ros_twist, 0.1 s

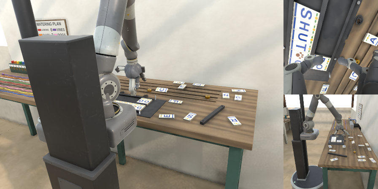R 487 106 921, 14 4 -99, 95 27 15, 40, tips 0 -33 158, 30 125 157, 0 30 160, -30 123 158. Base. Camera -522 -505 1382, 80 46 -38, 47 -88 -6

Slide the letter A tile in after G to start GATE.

twist: {linear: {x: 0.123, y: 0.085, z: 0.003}, angular: {x: 0.03, y: 0.06, z: -1.54}}
gripper: {position: 0.040}
thumb: {thumb_x: 0.000, thumb_y: 0.000, thumb_z: 0.000}
index: {index_x: 0.000, index_y: 0.000, index_z: 0.000}
middle: {middle_x: 0.000, middle_y: 0.000, middle_z: 0.000}
ring: {ring_x: 0.000, ring_y: 0.000, ring_z: 0.000}
cmd_vel: {linear: {x: 0.000, y: 0.000}, angular: {z: 0.00}}
